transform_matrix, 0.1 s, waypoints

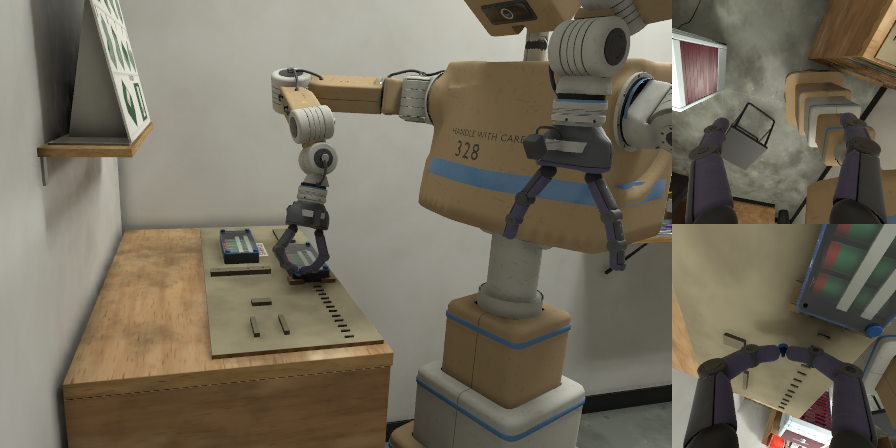R 353 -250 44, 25 14 -96, -96 13 -23, 6, tips 0 -12 130, 0 10 130. L 280 254 233, 0 0 -100, 0 -100 0, 126, tips 0 75 146, 0 -74 147. Base. Camera 893 618 413, -57 -79 -25, -82 58 4
right matrix: -0.093 -0.964 0.251 0.353 -0.982 0.130 0.138 -0.250 -0.166 -0.234 -0.958 0.044; gripper: 0.006; thumb: 0.000 -0.012 0.130; index: 0.000 0.010 0.130
left matrix: 1.000 0.001 -0.003 0.280 0.001 -1.000 0.003 0.254 -0.003 -0.003 -1.000 0.233; gripper: 0.126; thumb: 0.000 0.075 0.146; index: 0.000 -0.074 0.147
base: 0.000 0.000 0.000

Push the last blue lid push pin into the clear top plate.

right matrix: 0.069 -0.947 0.313 0.381 -0.973 -0.133 -0.186 -0.263 0.218 -0.292 -0.931 0.049; gripper: 0.000; thumb: 0.000 -0.009 0.128; index: 0.000 0.005 0.128
left matrix: 1.000 0.001 -0.001 0.280 0.001 -1.000 0.001 0.254 -0.001 -0.001 -1.000 0.233
base: 0.000 0.000 0.001
